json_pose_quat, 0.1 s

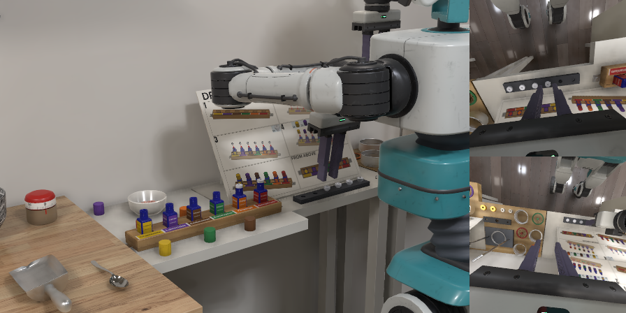R 450 -190 262, 0 0 -100, 0 100 0, 38. L 383 22 45, 14 0 -99, -2 100 0, 26. Base. Camera -768 1040 554, 80 -52 -29, -55 -84 -2
{"right": {"position": [0.450, -0.190, 0.262], "rotation": [0.000, 0.001, 1.000, -0.001], "gripper": 0.038}, "left": {"position": [0.383, 0.022, 0.045], "rotation": [0.071, -0.011, 0.997, 0.001], "gripper": 0.026}, "base": [0.000, 0.000, 0.000]}

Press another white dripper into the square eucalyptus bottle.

{"right": {"position": [0.450, -0.190, 0.261]}, "left": {"position": [0.383, 0.022, 0.039], "rotation": [0.071, -0.011, 0.997, 0.000]}}
